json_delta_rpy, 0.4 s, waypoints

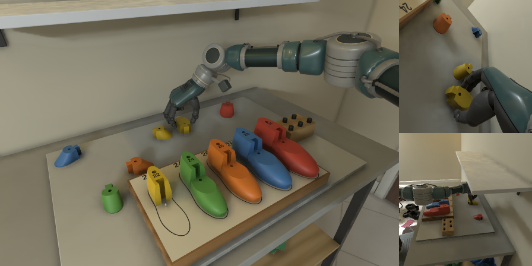R 706 -189 839, 17 -6 -98, 39 92 1, 47, tips 15 15 125, 24 77 125, 6 77 125, -10 40 66, -21 39 60. Base. Camera 167 221 1226, 63 -56 -54, -67 -74 -1

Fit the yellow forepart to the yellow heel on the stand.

{"arm": {"position": {"x": -0.2, "y": 0.1, "z": -2.5}, "grip": 0.25, "thumb": {"thumb_x": 0.1, "thumb_y": 6.7, "thumb_z": 0.0}, "index": {"index_x": 0.0, "index_y": -8.2, "index_z": 0.0}, "middle": {"middle_x": -0.1, "middle_y": -6.5, "middle_z": 0.0}, "ring": {"ring_x": -0.1, "ring_y": -0.7, "ring_z": -0.7}, "little": {"little_x": 0.4, "little_y": 0.5, "little_z": -0.4}}, "base": {"forward": -0.1, "left": 0.0, "turn_left": 0.0}}
